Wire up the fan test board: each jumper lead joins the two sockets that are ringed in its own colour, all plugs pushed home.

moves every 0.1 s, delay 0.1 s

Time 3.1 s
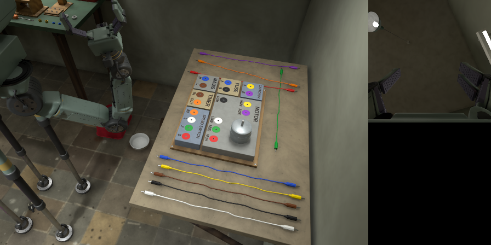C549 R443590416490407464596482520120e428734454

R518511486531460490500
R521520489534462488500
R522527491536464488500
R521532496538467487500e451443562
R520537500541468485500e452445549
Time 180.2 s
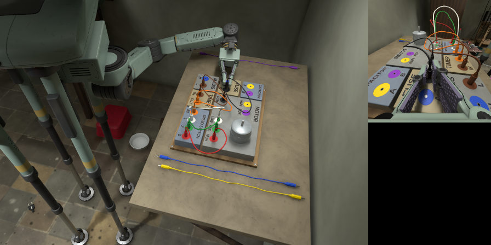C549 R545695469487530406401498513010e465690516

R501503501
R501502501
hold
R500502501501499500500
Re498496502
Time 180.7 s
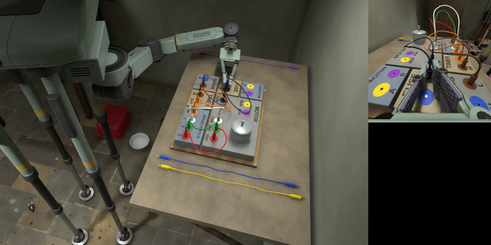C549 R545695468486531406401497514010e465690516

hold
hold
R501503501501500501500
R501505501
R501508501500500501500
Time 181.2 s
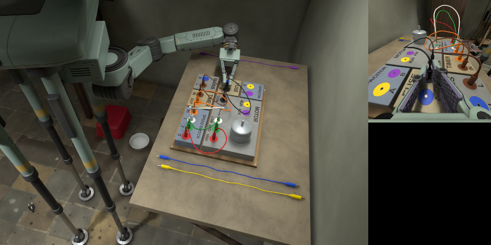C549 R545695468487531406401497513010e464689517

R500511501
R500512501
R501510501
R501505501
R501501501
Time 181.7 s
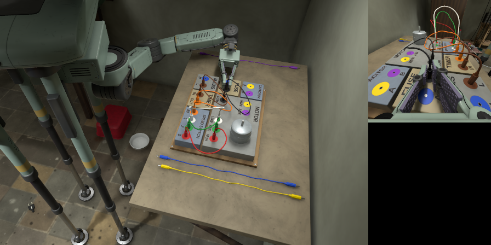C549 R545696469487529405401497513010e465690516

R500500501
R500500501
hold
hold
R500499501
R500499501501500500510
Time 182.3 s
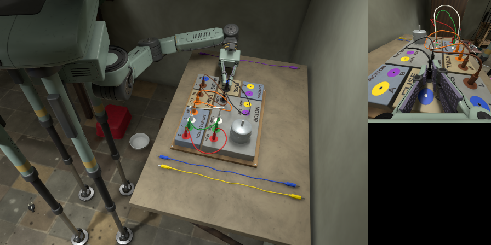C549 R545696468486531406401496513010e464690516

R500498501501500500509
hold
hold
R501499501
R501492507
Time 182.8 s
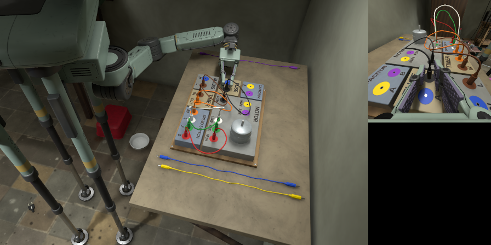C549 R545695469486531406401496513019e465689517

R501483513501500501500
R500468511506498505500
R498455504511496510500
R494445495517494515500e497442508
R490445486520492517500
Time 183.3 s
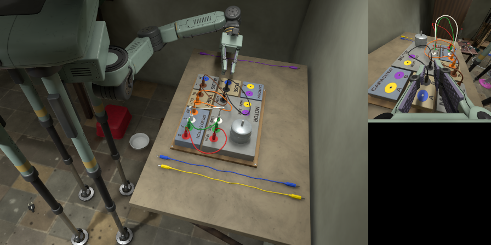C549 R545679473486541410402484508019e466678519

R483451475520490517500e488434502
R476460466519490516500
R470474458519489515500
R466485452519489514500
R463495449518488513500
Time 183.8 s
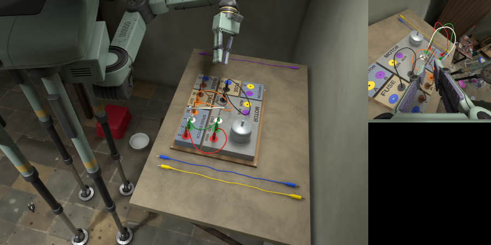C549 R533658455485568428412458478019e459644519

R463498449518488511500e490473493
R463499448518488510500e502484494
R463499448517488509500e514491494
R463499448516489508500e525494493
R463499448515489506500e537494488
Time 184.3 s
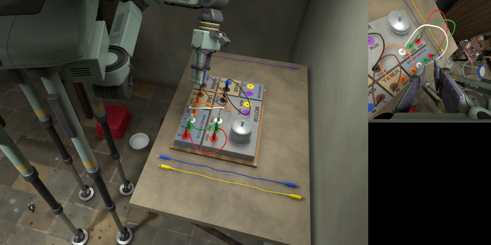C549 R513657427484586452429456445019e456629515

R463499447514490505500e546492483
R463502448513490505500e553491476
R464511448512490505500e559493469
R468523453512490504500e561497463
R475539464513490503500e560505461
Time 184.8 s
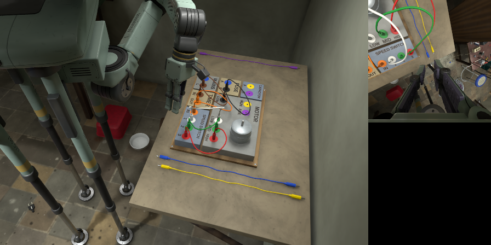C549 R493660400483595474446469422019e480623503

R483552475514489502500e558515461
R492560485515487502500e555525462
R497561493515486501500e548531464
R499556496514487500500e533518469
R500547498511489500500e523514475
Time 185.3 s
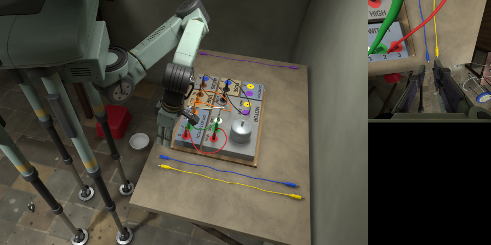C549 R486689390483599498466492406019e510631482

R501535499506494500500e518521485
R500525500e511521494
R500513500e503509499
Re500502500
hold
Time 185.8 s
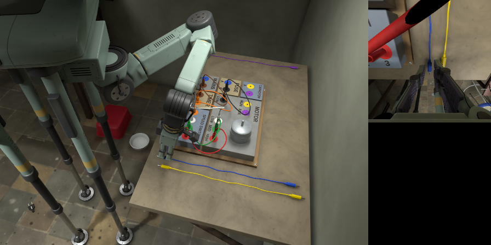C549 R486704390483598505474500404019e518639475

hold
hold
R501506500500499500500
R501512500500498499500
R500513500
R500511500500499500500
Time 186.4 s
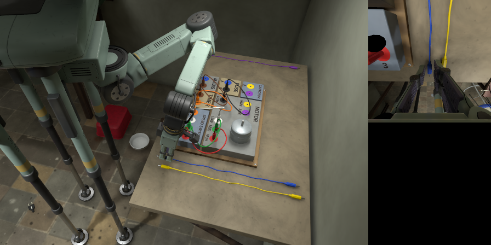C549 R487707390484599504475500403019e518640475

R500508500
R501505500500500500480
hold
hold
hold
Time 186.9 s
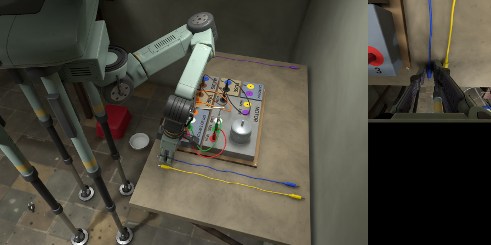C549 R487709389484599504475500403012e518641474

hold
hold
R500500501
R500491501
R501478500499501500500
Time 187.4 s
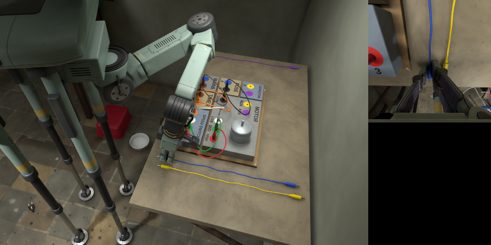C549 R487710389484599504475500403011e518641475

R507463499495504500500e492498512
R514454497491508500500e491505518
R525450495489510500500
R534451492488511499500
R539453491488511499500
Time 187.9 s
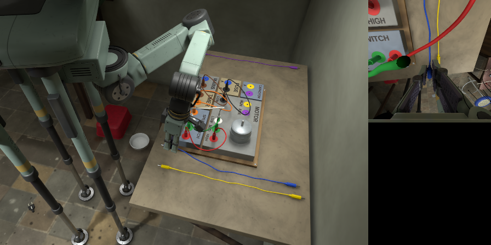C549 R493689388484599494466489407011e514640481

R543454490488511498500
R544455489489510497500
R544454489490510496500
R543456489490510496500
R544455489491510495500e503484487
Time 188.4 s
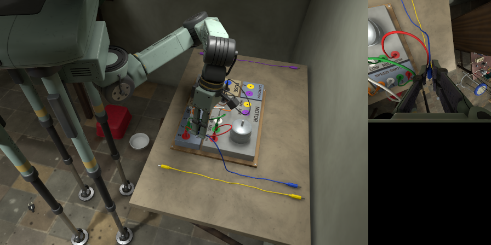C549 R515664383485596477448472419011e516642480

R544455489491510495500e502478484
R543454489491509494500
R544455489491509494500
R544455489491509494500
R544455490491508494500
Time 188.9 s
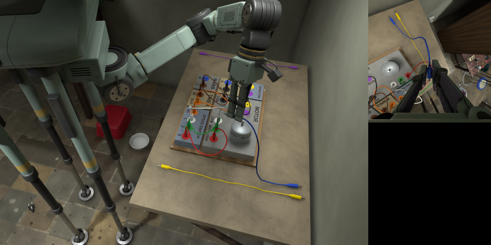C549 R539640377487592463432465436011e518634469

R544456493491507493500
R545456501490507493500
R544458512490506492500
R541463527489506492500
R536470539489505492500
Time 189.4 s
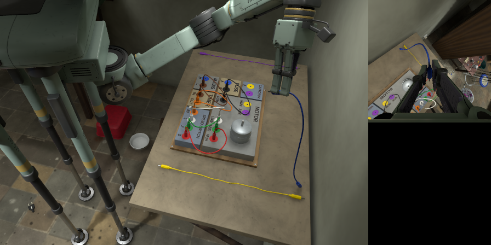C549 R562616377490586449420463453011e520625454

R529481551488505492500
R521489559488505492500
R516495564489504493500
R512499563490504493500
R510501563490504493500
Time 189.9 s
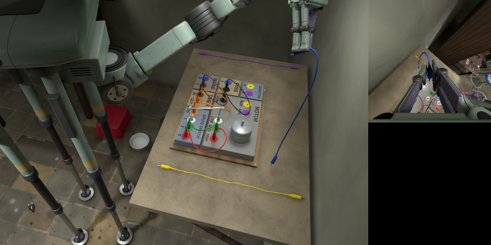C549 R576606405496574433411466468011e517625463

R509502562490504494500
R506502549493504496500e490497513
R503503537496503497500e489490510
R502503530497502498500e489487507
R501504531496502498500e488485505
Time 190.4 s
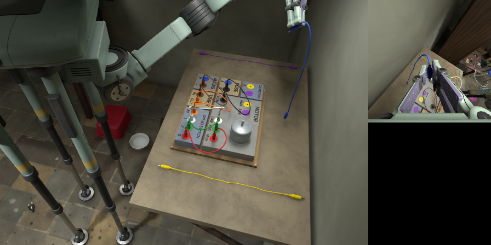C549 R580607434498563422406471480011e512626474

R496512542495503497500e486497519
R488521551494504496500e480513536
R479531546493504496500e471527554
R470538537493504496500
R464541528493504496500
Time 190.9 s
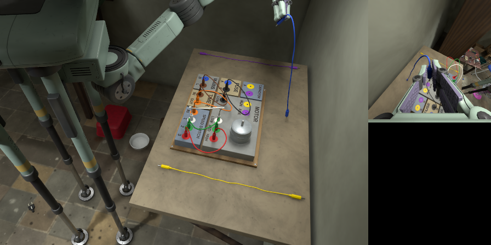C549 R576617456497555417404475487011e502629490

R461545525493504496500
R460545523492504495500
R460545522491503494500
R459546522491503494500e453551525
R460545522491502494500
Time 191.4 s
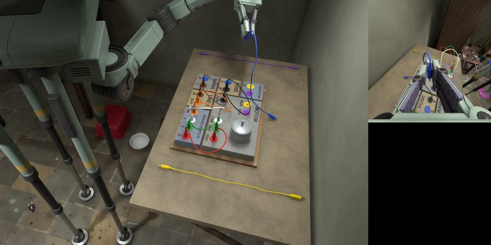C549 R553643471497541409401485497011e472661518

R461546522491501494500
R462548522491501494500
R464550520491501494500
R468553518491501494500e466552493
R475551514492500496500e473544491
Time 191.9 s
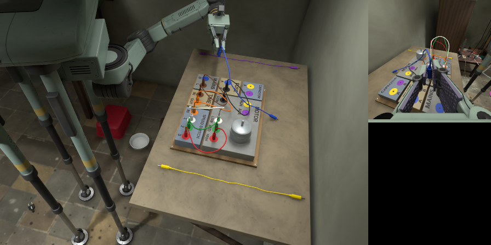C549 R534666482500525403400496499011e453685520

R483547511495500498500e482535489
R488538506498501499500e489522491
R493528504e494514494
R497515502
hold
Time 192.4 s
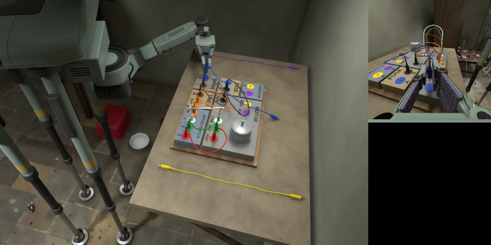C549 R525688487500516401400500500011e443702515

hold
hold
hold
hold
hold
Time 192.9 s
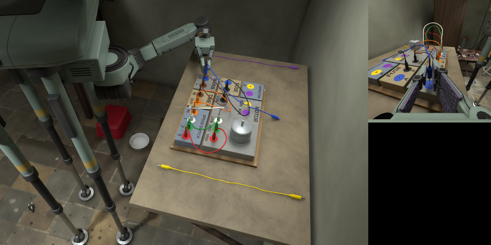C549 R524689487500517401400500500011e443703515

hold
R500504500
R500507501500499501500
R500508501
R500506500
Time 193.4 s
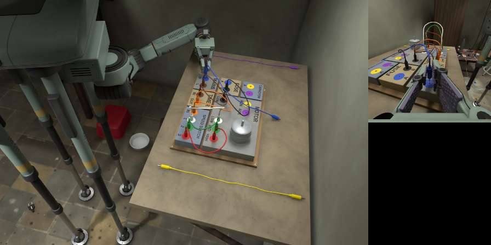C549 R524691487501517401400499499011e443703514

R500504500
R500503500
hold
hold
hold
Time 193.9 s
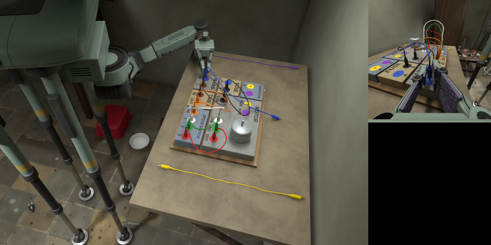C549 R524693487501516401400499499011e443705514

R500504500e499498501
R500507500e497496502
R500509500e496495502
R500510500e497496502
R500511500e498499501
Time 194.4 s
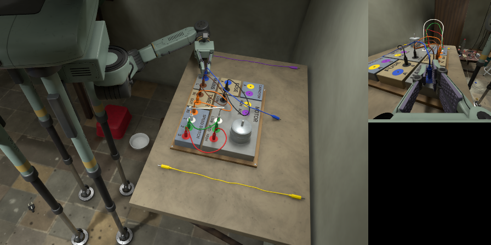C549 R524695487501516401400500499011e442703514

R501512500
R501509500
hold
R501505500
R501501500
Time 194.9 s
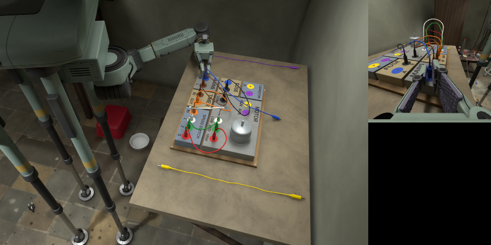C549 R524696487501515401400500499011e441703514

hold
hold
hold
R500499500
R500499500501500500510
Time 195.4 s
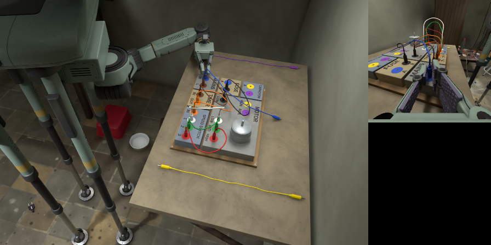C549 R524696487501516401400499499011e441703515

R500499500500500499509
hold
R500500500500500500500
R500498502
R500492508
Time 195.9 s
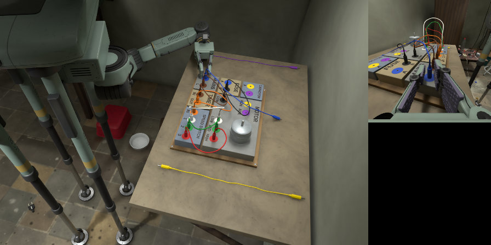C549 R524696487501516401400500499020e441703515

R501484513501500499500
R503468512504501496500
R505453505508503492500
R509444496512505489500e518457513
R515442488514507487500e524452511
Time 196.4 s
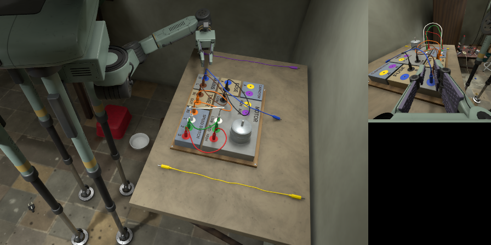C549 R526683492500523403400505501020e445693518

R525450477515508486500e533454506
R535461469516509486500e542458500
R541477463516510487500e545465494
R544488460516511487500e547468489
R546495458516511487500e546462485
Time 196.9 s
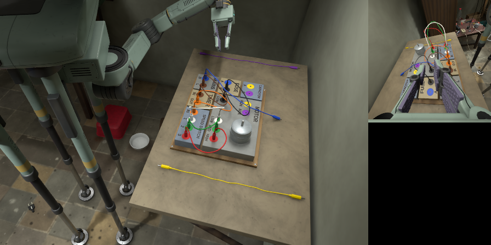C549 R540659479494551414406527522020e464669520

R547498458516512488500e546457480
R546499459516513489500e549463473
R545500459516514490500e551466466
R545502458517516490500e548461459
R544504460517517490500e546464453
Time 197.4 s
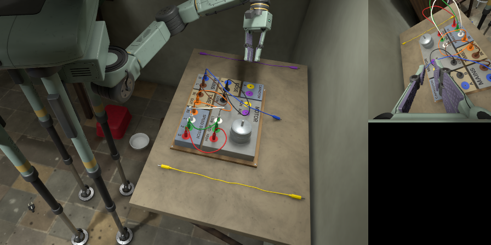C549 R565657456488576436423534554020e491649507

R542513462517518490500e545477450
R539525465516519491500
R530539473516519493500
R520549481516520494500
R510556490515522495500
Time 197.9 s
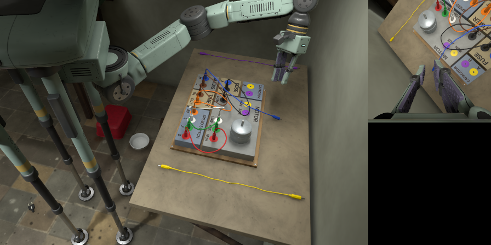C549 R586666436484593466453523585020e514639481

R504557496515523496500
R501552498513519497500
R500543498510514499500
R500533500505508500500
R501524500
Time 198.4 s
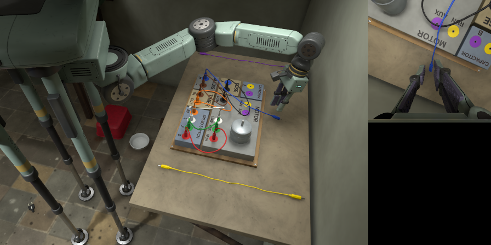C549 R588694433482598497489501599020e519647475

R500513501
R500503500
R500500500
hold
R500501501500501499500
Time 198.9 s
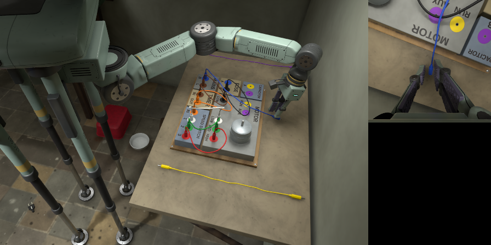C549 R589700433482598498491500600020e520650476

R499507502501505495500
R499513503501509493500
R499514502500508495500
R500512501
R500508500
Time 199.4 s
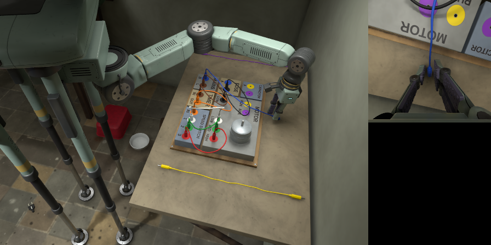C549 R588705434490599500501500600020e517651480

R500504501500500500480
R500502501
R500501500
hold
hold
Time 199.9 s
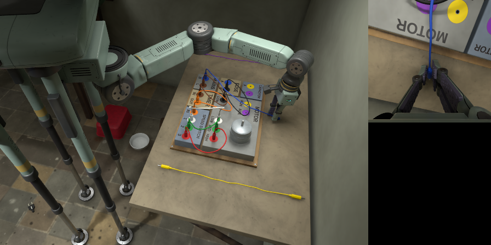C549 R588707434490599500501500600011e517652481

hold
R500498500
R499490501
R498479503499499500500
R496466506495494501500
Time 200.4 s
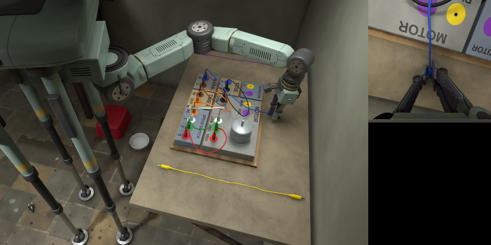C549 R588704434490599500501500600010e517652481

R494455508490489503500
R494448509487487505500
R493443510486485505500
R492444509487484505500
R492444510488483506500
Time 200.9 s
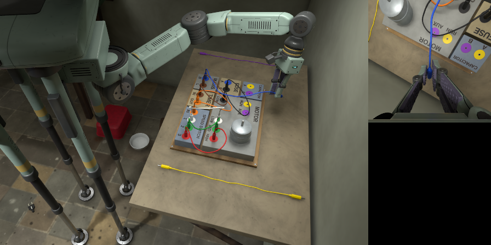C549 R585678439487597478478519596010e513644485

R489444513488483507500e488479505
R484446518488483507500e485481510
R478451524488482508500
R473459529489482509500
R468469535489481510500
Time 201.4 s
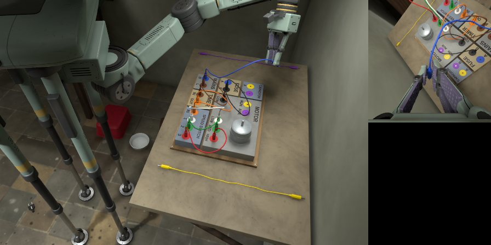C549 R576650449487587452445534577010e505635490

R463479539489482511500
R460491542488482513500
R461502542487483514500
R466518537487484515500e458526531
R470533532487484516500e458532528
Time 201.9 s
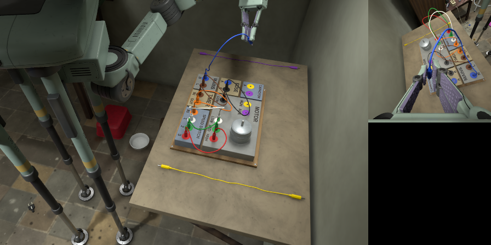C549 R556643470489571431417532545010e485639508

R479546522486485517500e465541523
R488554514486485517500e473545517
R495558507485486518500e479547511
R498556503486488517500e485543506
R500552501490491513500
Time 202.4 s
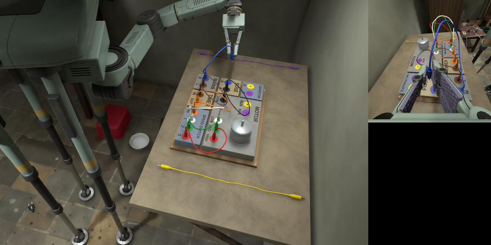C549 R548670479492547412401509514010e467661519

R500544500494495507500
R500534500498498503500
R500524501500499501500
R500512500
hold
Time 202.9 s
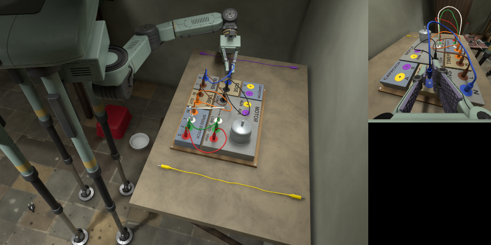C549 R548689479494538408400500506010e463676520

hold
hold
hold
hold
hold
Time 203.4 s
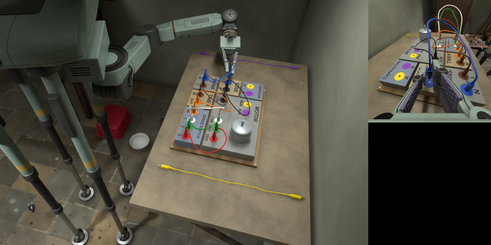C549 R548689479494539408400500506010e463676520

R500503501500500501500
R500506501500500502500
R500507501
R500506500
R500504500
